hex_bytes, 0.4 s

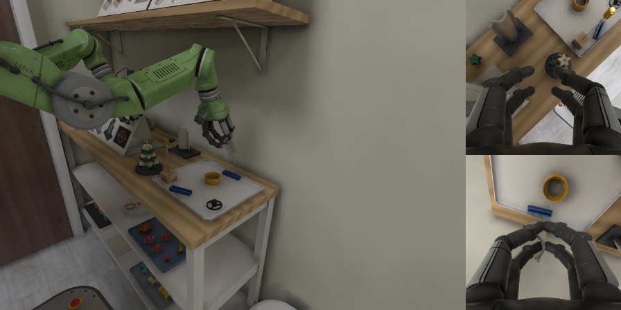R -21 261 705, 25 95 20, -90 15 41, 0, tips 18 -5 145, 18 5 145, -18 7 146, -18 -7 146. L -340 221 796, 50 87 2, 4 0 -100, 27, tips 18 22 147, 18 -21 147, -18 -21 147, -18 21 147. Base. Camera 403, 3 40 92, 100 -7 0

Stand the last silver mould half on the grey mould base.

7999197E0732757B7DFFF800800800800800800800800800800800800800800800800800800C8A800800800800800800800800800800800800800800800
